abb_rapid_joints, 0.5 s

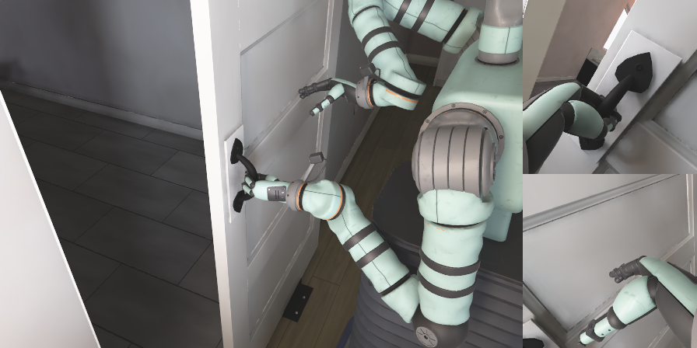R joints 118 23 -95 140 152 161 -37, 381 22 1075, 70 58 -41, 63 -77 0, 81, tips 13 -9 104, 18 88 105, 3 89 105. L joints -9 10 -19 135 -16 -49 125, 442 163 939, 79 -58 -21, -59 -80 0, 0, tips 13 -45 99, 19 -46 105, 4 -42 103. Torso joints 242. Camera 28 827 1515, 41 -69 -59, -86 -51 0
T_ROB_R: MoveAbsJ [117.7,23.4,-95.4,139.7,152.3,160.5,-36.6], vmax, fine, tool0;
T_ROB_R: g_MoveTo 80.6;
T_ROB_R: Set_thumb [12.7,-9.4,103.5];
T_ROB_R: Set_index [17.8,87.8,104.7];
T_ROB_R: Set_middle [3.4,88.6,105.3];
T_ROB_L: MoveAbsJ [-8.8,9.6,-19.3,135.2,-15.6,-49.2,125.2], vmax, fine, tool0;
T_ROB_L: g_MoveTo 0.0;
T_ROB_L: Set_thumb [13.2,-45.2,99.3];
T_ROB_L: Set_index [19.2,-46.3,104.7];
T_ROB_L: Set_middle [3.8,-41.8,102.6];
Set_torso [241.5];

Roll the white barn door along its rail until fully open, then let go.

T_ROB_R: MoveAbsJ [117.5,23.4,-95.4,139.6,152.2,160.4,-36.7], vmax, fine, tool0;
T_ROB_R: g_MoveTo 43.6;
T_ROB_R: Set_thumb [12.8,13.9,104.6];
T_ROB_R: Set_index [17.7,67.9,105.5];
T_ROB_R: Set_middle [3.4,65.4,105.3];
T_ROB_L: MoveAbsJ [-9.3,12.0,-19.9,135.8,-17.3,-49.8,128.8], vmax, fine, tool0;
T_ROB_L: Set_thumb [12.4,-39.5,100.1];
T_ROB_L: Set_index [19.1,-51.1,104.7];
T_ROB_L: Set_middle [3.5,-47.0,103.0];
